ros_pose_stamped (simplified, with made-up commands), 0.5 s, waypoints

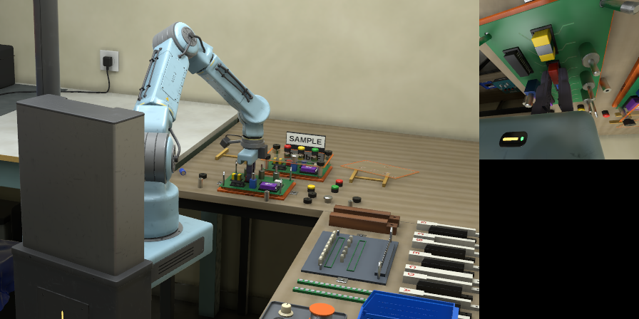R 603 34 36, 0 0 -100, 97 24 0, 11. Base. Camera -1338 -1069 775, 82 48 -30, 52 -85 4
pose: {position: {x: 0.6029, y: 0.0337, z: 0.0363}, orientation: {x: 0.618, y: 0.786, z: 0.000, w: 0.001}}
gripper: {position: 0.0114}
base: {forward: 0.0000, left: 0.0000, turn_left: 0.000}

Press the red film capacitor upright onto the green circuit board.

pose: {position: {x: 0.6029, y: 0.0337, z: 0.0373}, orientation: {x: 0.618, y: 0.786, z: 0.001, w: 0.001}}
gripper: {position: 0.0248}
